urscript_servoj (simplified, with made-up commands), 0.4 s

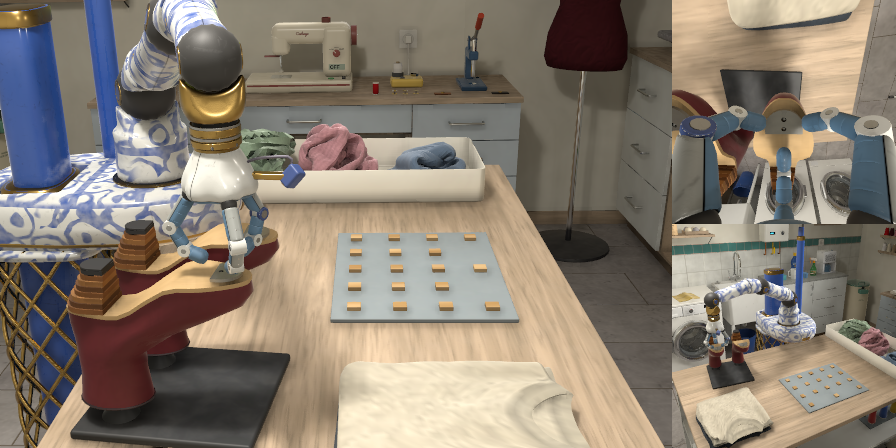R joints 62 57 -17 41 15 84 53, 296 -577 248, 0 1 -100, -59 -81 -1, 44, tips 0 -30 133, 26 15 133, -26 15 133. Torso joints 591. Base. Camera 463 -1462 637, -3 93 -36, 100 3 -2
servoj([1.0805, 1.0008, -0.2989, 0.7157, 0.2569, 1.4630, 0.9270])
rq_move(177)
set_thumb([0.000, -0.030, 0.133])
set_index([0.026, 0.015, 0.133])
set_middle([-0.026, 0.015, 0.133])
set_torso([0.591])
set_base([0.000, 0.000, 0.0000])

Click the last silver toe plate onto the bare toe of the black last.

servoj([1.0781, 1.0103, -0.2979, 0.7127, 0.2581, 1.4550, 0.9306])
rq_move(226)
set_thumb([0.000, -0.014, 0.132])
set_index([0.015, 0.009, 0.132])
set_middle([-0.015, 0.009, 0.132])
